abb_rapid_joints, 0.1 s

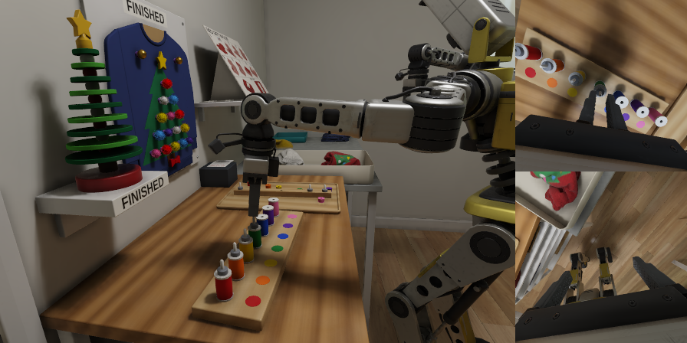R joints 115 48 -87 126 -63 97 -99, 306 -151 245, 0 0 -100, 0 -100 0, 110. L joints 102 114 -94 87 -98 90 -155, 208 672 112, 7 9 -99, 79 -61 0, 19. Torso joints 381. Base. Camera -279 989 356, 80 -54 -27, -58 -82 -5
T_ROB_R: MoveAbsJ [115.4,47.7,-86.6,126.3,-62.9,97.3,-99.1], vmax, fine, tool0;
T_ROB_R: g_MoveTo 110.0;
T_ROB_L: MoveAbsJ [101.5,114.3,-94.4,86.7,-97.9,89.7,-155.4], vmax, fine, tool0;
T_ROB_L: g_MoveTo 18.8;
Set_torso [380.7];
Set_base [0.0,0.0,0.0];

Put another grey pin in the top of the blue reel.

T_ROB_L: MoveAbsJ [102.6,113.7,-90.5,91.1,-98.2,95.2,-151.2], vmax, fine, tool0;
Set_base [-0.1,0.0,0.0];
